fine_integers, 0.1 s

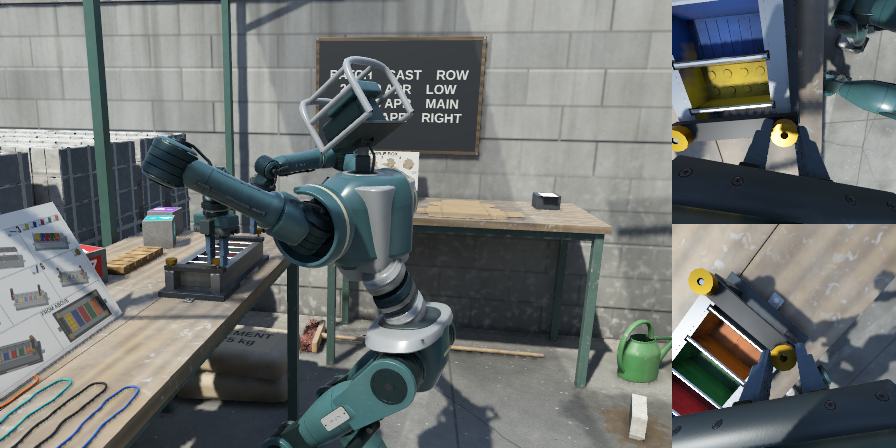R 456 -147 108, 24 -8 -97, -31 -95 0, 28. L 352 171 100, 0 0 -100, -100 0 0, 28. Base. Camera -505 1159 475, 45 -87 -21, -88 -47 2
45576,-14664,10805,30343,-4877,3869,2814,35232,17077,10013,22240,-22136,7,2813,0,0,0

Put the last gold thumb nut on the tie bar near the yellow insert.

45799,-14656,10704,30341,-4879,3874,40,35230,17077,10008,22241,-22138,9,0,3,0,0
